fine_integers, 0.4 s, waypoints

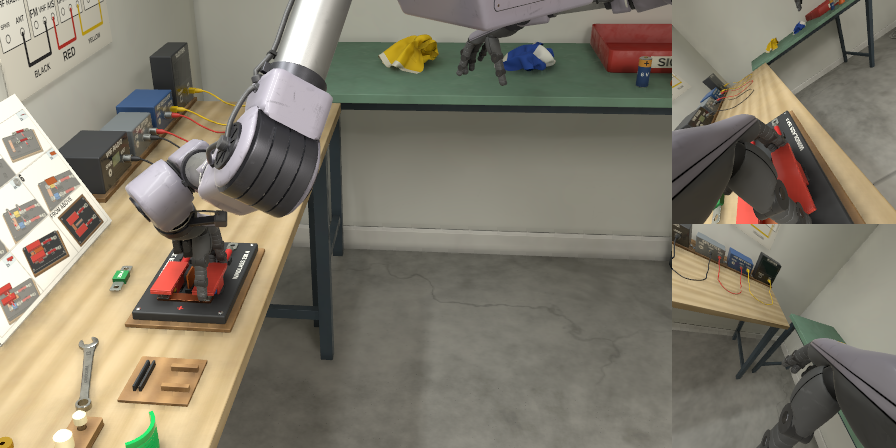R 407 -474 183, 0 0 -100, 100 0 0, 96, tips 15 -12 123, 26 105 124, 5 106 125, -16 106 122, -40 102 103. L 265 349 53, -4 -5 -100, -70 71 -1, 86, tips 14 4 125, 25 -97 127, 5 -97 126, -12 -42 57, -28 -40 52. Base. Camera -723 882 704, 69 -56 -46, -64 -77 -3
40740,-47369,18293,-22209,-22213,-2,9600,1502,-1206,12306,2592,10543,12444,500,10633,12532,-1610,10619,12174,-3972,10202,10318,26466,34899,5265,11710,-28520,480,8640,1431,450,12489,2507,-9720,12694,500,-9660,12573,-1166,-4200,5733,-2766,-3983,5201,0,0,0

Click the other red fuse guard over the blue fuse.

40764,-47407,18318,-22215,-22211,-1,9600,1499,-1201,12307,2592,10539,12445,500,10631,12533,-1610,10615,12175,-3972,10200,10320,26516,34853,4371,11714,-28524,436,7049,1970,-6468,11077,2306,-6507,12674,500,-6484,12072,-1166,-4300,5633,-2766,-3983,5101,3,2,0
